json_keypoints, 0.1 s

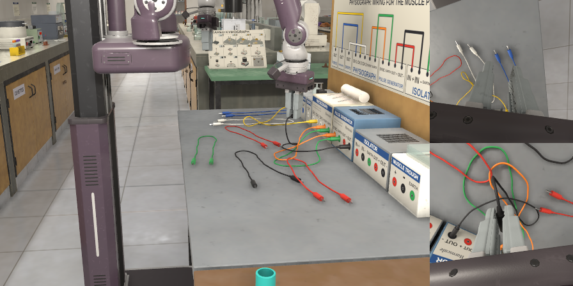R 434 -176 916, 3 10 -99, -73 68 5, 11. L 241 470 1047, -1 -19 -98, 42 89 -18, 24. Base. Camera 93 -1497 1217, 9 96 -28, 100 -9 -1
{"right": {"points": [430.8, -188.0, 1035.3, 445.4, -186.7, 915.2, 422.7, -165.6, 916.7]}, "left": {"points": [242.9, 492.5, 1165.3, 250.5, 489.6, 1043.6, 232.0, 450.6, 1051.3]}, "base": [0.0, 0.0, 0.000]}

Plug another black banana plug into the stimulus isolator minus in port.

{"right": {"points": [457.1, -239.7, 1014.5, 471.4, -240.8, 895.0, 461.7, -223.4, 895.3]}, "left": {"points": [243.0, 492.2, 1165.4, 250.5, 489.5, 1043.6, 232.0, 450.4, 1051.3]}, "base": [0.1, 0.0, 0.000]}
